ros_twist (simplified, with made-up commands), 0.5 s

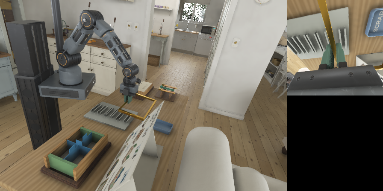R 462 -197 124, -1 2 -100, 93 -36 -2, 10. Base. Camera 482 -1069 615, 7 89 -46, 99 -2 11

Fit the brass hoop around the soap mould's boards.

twist: {linear: {x: -0.127, y: -0.160, z: 0.007}, angular: {x: 0.01, y: 0.01, z: 0.00}}
gripper: {position: 0.000}
cmd_vel: {linear: {x: 0.000, y: 0.000}, angular: {z: 0.000}}
